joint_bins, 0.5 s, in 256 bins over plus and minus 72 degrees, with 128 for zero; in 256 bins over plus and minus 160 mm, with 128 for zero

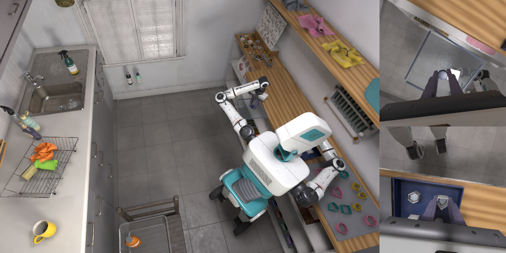R joints 86 -2 -81 73 -96 97 95, 459 70 39, 0 0 -100, 35 94 0, 32. L joints 120 88 -92 113 103 -116 43, 321 440 168, -1 0 -100, 25 -97 0, 29. Torso joints 315. Base. Camera -685 -136 1408, 33 45 -83, 84 -54 4

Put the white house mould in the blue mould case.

126 128 126 127 127 126 127 56 128 128 128 128 128 128 128 38 128 128 128 128
